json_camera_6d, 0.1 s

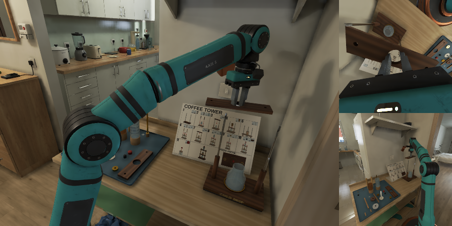R 254 -34 674, -3 90 44, -95 12 -30, 25. Base. Camera 676, 4 -90 -44
{"arm": {"position": [0.254, -0.034, 0.674], "rotation": [0.316, 0.425, -0.848, -0.948, 0.115, -0.296], "gripper": 0.025}, "base": [0.000, 0.000, 0.000]}

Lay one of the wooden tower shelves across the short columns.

{"arm": {"position": [0.303, -0.018, 0.666], "rotation": [0.240, 0.438, -0.866, -0.970, 0.071, -0.233], "gripper": 0.032}, "base": [0.000, 0.000, 0.000]}
